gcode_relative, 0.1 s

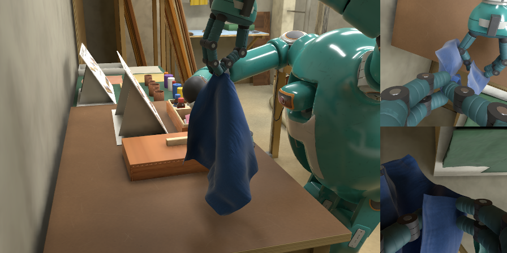R 443 323 180, -17 91 -38, -98 -19 -1, 27, tips 0 -23 145, 12 21 147, -12 21 147. L 488 319 368, 28 2 -96, -92 -27 -27, 0, tips 0 7 145, 12 -1 147, -12 -2 145. Base. Camera 675 993 502, -18 -92 -34, -98 19 0

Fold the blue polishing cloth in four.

T1 G91 G1 X-1.3 Y-0.2 Z0.0 A-0.2 B0.0 C0.0 S18.9
T1 M100 (thumb) 0.0 1.2 0.0
T1 M100 (index) 0.0 -1.3 0.0
T1 M100 (middle) 0.0 -1.3 0.0
